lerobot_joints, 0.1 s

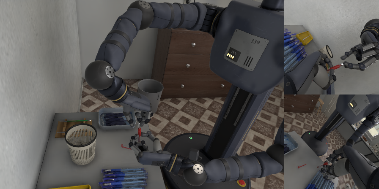R joints 95 9 -115 54 -37 96 49, 527 -52 815, -3 9 -100, -97 23 5, 13, tips 15 33 125, 24 61 126, 7 61 125, -10 40 66, -21 39 60. L joints 11 11 -28 83 116 -34 1, 516 -53 756, -11 -98 19, -99 13 11, 0, tips 18 -35 106, 19 -55 108, 6 -44 64, -10 -42 58, -21 -41 52. Torso joints 562. Camera 827 316 1263, -52 -63 -58, -81 58 10
{"right_j1.pos": 95.3, "right_j2.pos": 9.1, "right_j3.pos": -115.3, "right_j4.pos": 53.6, "right_j5.pos": -36.5, "right_j6.pos": 95.9, "right_j7.pos": 49.1, "right_grip.pos": 14, "right_thumb_x.pos": 15.0, "right_thumb_y.pos": 33.2, "right_thumb_z.pos": 124.6, "right_index_x.pos": 23.9, "right_index_y.pos": 61.3, "right_index_z.pos": 125.8, "right_middle_x.pos": 6.7, "right_middle_y.pos": 61.3, "right_middle_z.pos": 125.4, "right_ring_x.pos": -9.7, "right_ring_y.pos": 40.1, "right_ring_z.pos": 65.7, "right_little_x.pos": -21.4, "right_little_y.pos": 38.9, "right_little_z.pos": 59.5, "left_j1.pos": 11.3, "left_j2.pos": 11.0, "left_j3.pos": -28.1, "left_j4.pos": 82.9, "left_j5.pos": 116.3, "left_j6.pos": -34.2, "left_j7.pos": 1.2, "left_grip.pos": 0, "left_thumb_x.pos": 17.7, "left_thumb_y.pos": -34.6, "left_thumb_z.pos": 106.4, "left_index_x.pos": 19.0, "left_index_y.pos": -54.8, "left_index_z.pos": 108.2, "left_middle_x.pos": 6.4, "left_middle_y.pos": -44.2, "left_middle_z.pos": 64.4, "left_ring_x.pos": -10.0, "left_ring_y.pos": -42.0, "left_ring_z.pos": 57.6, "left_little_x.pos": -21.3, "left_little_y.pos": -40.8, "left_little_z.pos": 52.2, "t1.pos": 562.3}

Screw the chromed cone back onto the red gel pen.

{"right_j1.pos": 95.3, "right_j2.pos": 9.4, "right_j3.pos": -115.2, "right_j4.pos": 54.3, "right_j5.pos": -36.6, "right_j6.pos": 95.5, "right_j7.pos": 49.4, "right_grip.pos": 14, "right_thumb_x.pos": 15.0, "right_thumb_y.pos": 33.0, "right_thumb_z.pos": 124.7, "right_index_x.pos": 23.9, "right_index_y.pos": 61.2, "right_index_z.pos": 125.8, "right_middle_x.pos": 6.7, "right_middle_y.pos": 61.3, "right_middle_z.pos": 125.3, "right_ring_x.pos": -9.7, "right_ring_y.pos": 40.6, "right_ring_z.pos": 65.0, "right_little_x.pos": -20.7, "right_little_y.pos": 38.8, "right_little_z.pos": 59.3, "left_j1.pos": 11.3, "left_j2.pos": 11.1, "left_j3.pos": -28.2, "left_j4.pos": 83.1, "left_j5.pos": 116.2, "left_j6.pos": -34.0, "left_j7.pos": 1.4, "left_grip.pos": 0, "left_thumb_x.pos": 18.6, "left_thumb_y.pos": -38.7, "left_thumb_z.pos": 105.2, "left_index_x.pos": 19.7, "left_index_y.pos": -50.9, "left_index_z.pos": 106.1, "left_middle_x.pos": 6.4, "left_middle_y.pos": -44.1, "left_middle_z.pos": 64.7, "left_ring_x.pos": -10.1, "left_ring_y.pos": -42.1, "left_ring_z.pos": 57.5, "left_little_x.pos": -21.7, "left_little_y.pos": -40.9, "left_little_z.pos": 52.4, "t1.pos": 562.3}
